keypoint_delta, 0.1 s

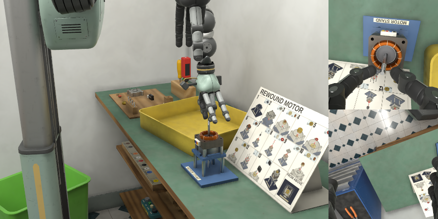R 57 179 937, 0 100 0, -7 0 100, 126, tips 0 -75 145, 23 74 147, 0 74 147, -23 74 147. L 134 509 1408, 4 99 -10, -35 10 93, 19, tips 0 19 145, 23 -100 132, 0 -17 146, -23 -100 131. Base. Camera 1528, -1 32 95, 100 3 0

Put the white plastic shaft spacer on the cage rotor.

R500500500 L500466500500499496497500505t500500500i500496496m500500500r500496496 B500500500
